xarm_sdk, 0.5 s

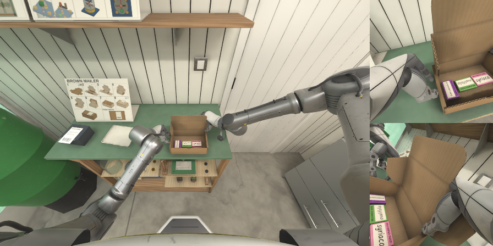R 642 -91 120, 34 36 -87, 61 62 50, 57, tips 11 1 134, 16 101 135, 7 47 81, -11 43 71. L 566 98 75, 1 -42 -91, -99 -10 4, 13, tips 15 -30 134, 16 -71 135, 7 -47 80, -11 -44 71. Base. Head 0 48. Camera 135 -1 696, 67 0 -74, 0 -100 0
right.set_servo_cartesian([642.4, -91.0, 120.3, 150.0, -0.5, 135.9])
right.set_gripper_position(467)
right.move_thumb(10.5, 1.0, 133.6)
right.move_index(16.0, 101.3, 135.4)
right.move_middle(6.6, 47.2, 80.5)
right.move_ring(-10.8, 43.5, 71.2)
left.set_servo_cartesian([565.7, 97.6, 75.1, 177.7, -24.6, -83.4])
left.set_gripper_position(105)
left.move_thumb(15.2, -29.9, 134.1)
left.move_index(16.5, -70.7, 135.2)
left.move_middle(6.9, -47.1, 80.0)
left.move_ring(-10.8, -43.5, 71.1)
base.move(0.0, 0.0, 0.0)
head.move(0.0, 47.9)

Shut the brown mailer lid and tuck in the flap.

right.set_servo_cartesian([603.1, -123.5, 120.9, 150.0, -0.5, 141.7])
right.move_thumb(10.7, 0.8, 133.4)
right.move_index(16.0, 101.3, 135.5)
right.move_middle(6.7, 47.0, 79.9)
right.move_ring(-10.8, 43.5, 71.3)
left.set_servo_cartesian([566.1, 96.2, 75.5, 177.7, -24.7, -83.2])
left.set_gripper_position(98)
left.move_thumb(15.8, -30.5, 134.0)
left.move_index(15.8, -71.4, 134.9)
left.move_middle(6.8, -47.0, 79.7)
left.move_ring(-10.7, -43.6, 71.8)
base.move(0.0, -0.1, 0.0)
